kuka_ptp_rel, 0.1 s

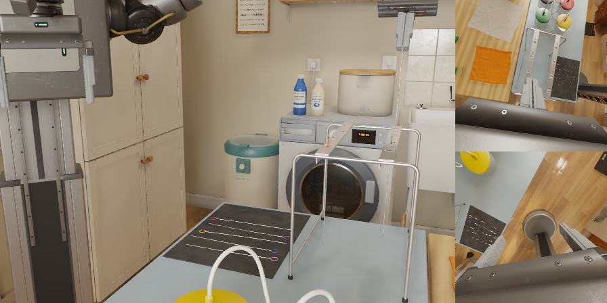R joints 139 -12 -131 100 -31 40 -155, 456 33 1178, 0 0 -100, 0 -100 0, 110. L joints -32 125 2 52 -52 69 47, 492 687 1253, 35 -36 -87, -71 -70 0, 1. Torso joints 832. Camera 1192 27 1263, -90 37 -24, 38 92 -1

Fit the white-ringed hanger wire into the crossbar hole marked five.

R: PTP_REL {A1 0.01, A2 0.09, A3 -0.02, A4 0.10, A5 0.02, A6 -0.06, A7 -0.02}
L: PTP_REL {A1 -0.99, A2 -1.86, A3 1.54, A4 1.55, A5 0.92, A6 -2.74, A7 0.47}
